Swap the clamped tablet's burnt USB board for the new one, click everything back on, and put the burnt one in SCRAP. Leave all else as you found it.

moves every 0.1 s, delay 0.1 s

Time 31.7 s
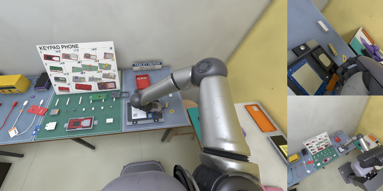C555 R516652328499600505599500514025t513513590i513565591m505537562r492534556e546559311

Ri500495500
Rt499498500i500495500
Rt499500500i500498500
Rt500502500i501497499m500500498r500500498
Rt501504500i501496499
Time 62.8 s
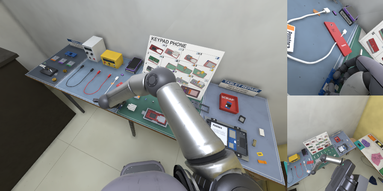C555 R463656341494600497546505588003t515528591i515550592m505537562r492534556e512564307

Rt500499500i501495500
Rt500500499i500499499
Rt500503498i500497498m500500499r500500498
Rt500505497m500500497
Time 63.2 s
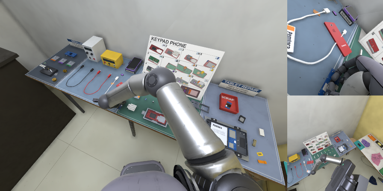C555 R463656341494600497546505588000t515529591i516546591m505537562r492534556e512564307

Rr500500497
Rt501505498m500500497
Ri501496498m500500497r500500498
Rt501506498r500500498
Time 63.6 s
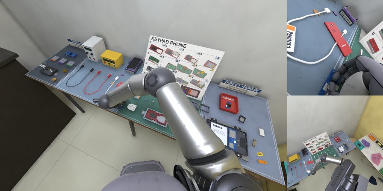C555 R463656341494600497546505588000t515529590i516547591m506537558r492534552e512564307

hold
Rt501507497i501494497m500500497r500500498
R500500499
R500498499t501508497r500500498
R501489499501499500500m500501498r500501498
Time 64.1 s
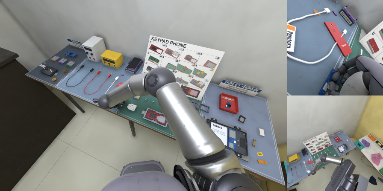C555 R463656341494600497546505588000t515529590i516547591m506537555r492534550e512564307

R502475499503497500500
R509460501507494499500
R520449502511491499500t501507496i501493496m500500499r500501499
R535447505514488498500
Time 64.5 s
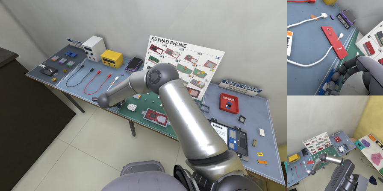C555 R465648341495600501543501590000t515530591i516547592m506538553r492535548e516555306

R548451508516486498500
R558460510517486497500
R564468511516486497500
R567476511516487497500
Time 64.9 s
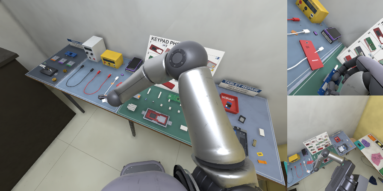C555 R480632345496598519528483594000t515530591i515547592m506538553r492536548e530538303

R569483512516487497500
R570489512516486497500e558491491
R571493512516486497500
R568498511517486497500
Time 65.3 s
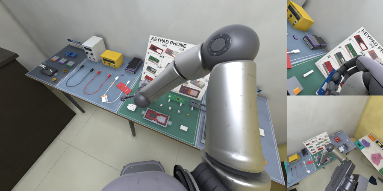C555 R504626350495593536513465593000t515530591i515547592m506538553r492536548e549534300

R562504510517486498500
R546507507514488498500
R526506504509492499500
hold
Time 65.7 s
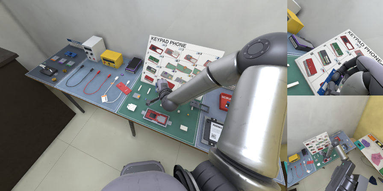C555 R523627353490586551498449586000t515530591i515547592m506538553r492536548e563538298

hold
hold
hold
B500499499
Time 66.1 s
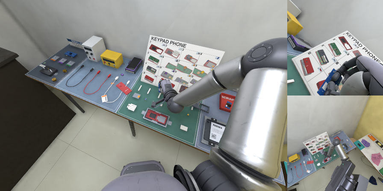C555 R524628354489585552496447585000t515530591i515547592m506538553r492536548e564538298

B498494492
R499499499 B495485480
B491475464
R503499498500500500500 B488465450
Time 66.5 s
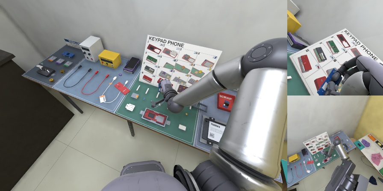C555 R525628354490585552496447585000t515530591i515547592m506538553r492536548e569538296

B484457439
B482451431
B480447425
B479446422
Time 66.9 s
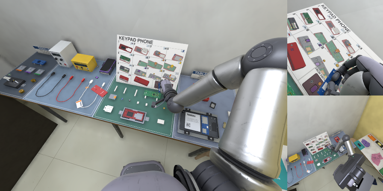C555 R524628354490585552496447585000t515530591i515547592m506538553r492536548e569538295

R500499498 B479447423
B480450427
B483455435
B486462446
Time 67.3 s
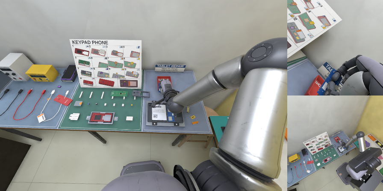C555 R524628354489585552496447585000t515530591i515547592m506538553r492536548e567538296

B490472459
B494482473
B497492488
hold
